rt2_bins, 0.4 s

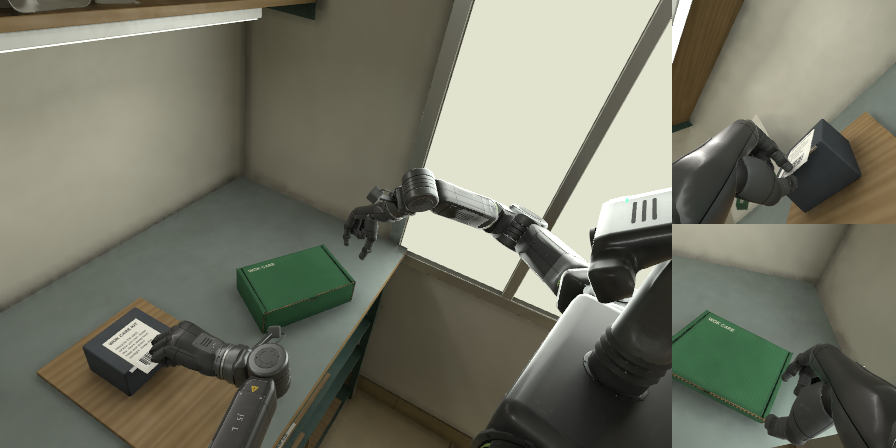R 516 -160 1019, -5 29 -95, 97 -22 -12, 30, tips 15 16 124, 15 78 125, 6 43 74, -10 40 66, -22 39 59. L 571 295 945, 55 44 -71, -70 -22 -68, 0, tips 15 -35 125, 16 -54 126, 6 -43 74, -10 -40 66, -22 -39 60. Base. Camera 83 468 1621, 51 -64 -58, -71 -69 14

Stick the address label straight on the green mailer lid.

0 128 128 128 128 128 128 175 128 128 128 128 128 128 128 128 128 128 128 128 128 128 128 131 129 136 128 128 128 255 129 123 126 129 132 127 128 128 125 128 128 125 129 128 125 128 128 128
